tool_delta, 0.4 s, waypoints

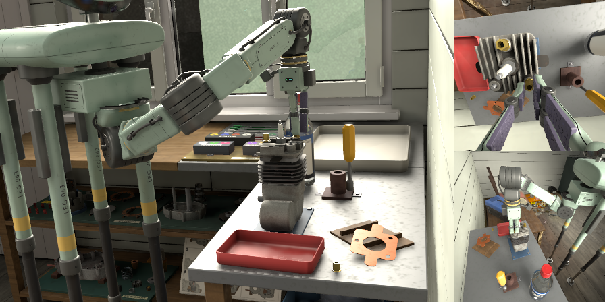R 148 301 1300, 0 100 0, 42 0 91, 12. Base. Camera 536, -2 26 97, 100 8 0

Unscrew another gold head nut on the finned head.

R501503500500500395496 B500500500
